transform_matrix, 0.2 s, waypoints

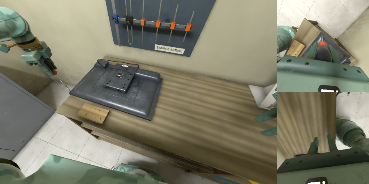R 355 -328 968, -1 1 -100, -100 0 1, 30. L 487 525 921, 1 4 -100, 94 33 2, 35. Base. Head 11 53. Camera 183 15 1262, 59 12 -80, 20 -98 0
right matrix: 0.002 -1.000 -0.005 0.355 -1.000 -0.002 0.007 -0.328 -0.007 0.005 -1.000 0.968; gripper: 0.030
left matrix: -0.334 0.943 0.006 0.487 0.942 0.334 0.038 0.525 0.034 0.018 -0.999 0.921; gripper: 0.035
base: 0.000 0.000 0.000
head: 0.200 0.921

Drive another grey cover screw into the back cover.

right matrix: 0.002 -1.000 -0.006 0.355 -1.000 -0.002 0.007 -0.328 -0.007 0.006 -1.000 0.968
left matrix: -0.332 0.943 0.010 0.487 0.943 0.331 0.036 0.525 0.031 0.021 -0.999 0.920; gripper: 0.000
